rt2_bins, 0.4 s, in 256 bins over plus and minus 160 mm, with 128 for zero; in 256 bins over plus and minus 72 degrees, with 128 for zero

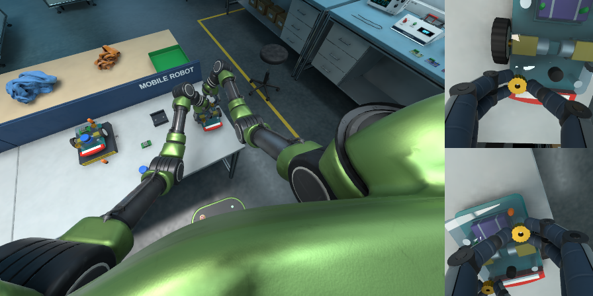R 714 -169 929, -1 -1 -100, -17 -99 2, 15, tips 0 -16 145, 12 15 146, -12 17 146. L 618 -89 928, -1 3 -100, 4 -100 -3, 16, tips 0 17 145, 12 -15 146, -12 -16 146. Base. Camera 93 -21 1633, 41 -14 -90, -33 -94 0

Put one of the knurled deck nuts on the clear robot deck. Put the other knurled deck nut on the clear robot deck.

0 128 128 134 128 128 128 209 128 117 131 128 136 130 128 139 131 128 128 134 128 128 128 212 128 138 131 128 119 130 128 119 130 128 128 128
